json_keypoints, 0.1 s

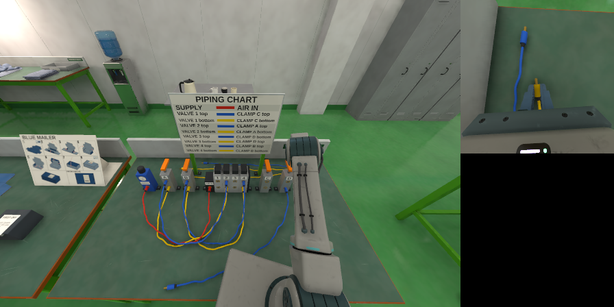R 739 -73 24, 18 -34 -92, -90 -44 -1, 12. Base. Camera 1 172 764, 70 20 -68, 27 -96 0
{"arm": {"points": [717.8, -32.4, 135.1, 753.6, -66.2, 24.5, 724.9, -80.0, 24.0]}, "base": [0.0, 0.0, 0.000]}

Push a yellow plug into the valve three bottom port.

{"arm": {"points": [717.6, -30.4, 122.9, 745.6, -65.8, 11.2, 727.4, -74.6, 11.3]}}
